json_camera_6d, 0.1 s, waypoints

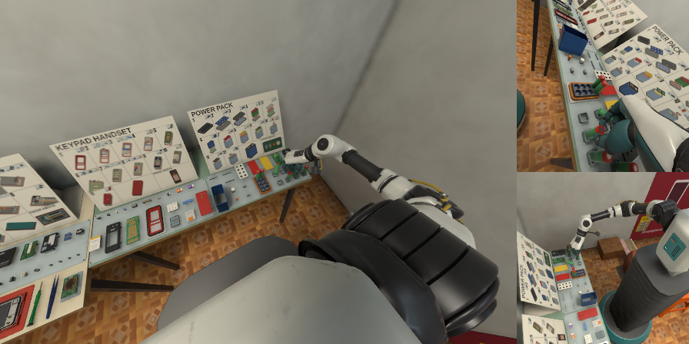R 144 1 777, 0 57 82, -93 -30 21, 5, tips 15 33 125, 15 63 125, 7 44 72, -10 41 64, -21 39 57. Base. Head -29 54. Camera 1506, 0 -58 -82
{"arm": {"position": [0.144, 0.001, 0.777], "rotation": [-0.363, 0.764, -0.533, -0.932, -0.297, 0.209], "gripper": 0.005, "thumb": [0.015, 0.033, 0.125], "index": [0.015, 0.063, 0.125], "middle": [0.007, 0.044, 0.072], "ring": [-0.010, 0.041, 0.064], "little": [-0.021, 0.039, 0.057]}, "base": [0.000, 0.000, 0.000], "head": [-0.500, 0.950]}

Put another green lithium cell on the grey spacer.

{"arm": {"position": [0.142, -0.011, 0.759], "rotation": [-0.363, 0.764, -0.533, -0.932, -0.297, 0.208], "gripper": 0.000, "thumb": [0.016, 0.041, 0.123], "index": [0.016, 0.056, 0.124], "middle": [0.007, 0.044, 0.069], "ring": [-0.010, 0.041, 0.061], "little": [-0.021, 0.040, 0.054]}, "base": [0.000, 0.001, 0.000], "head": [-0.498, 0.951]}
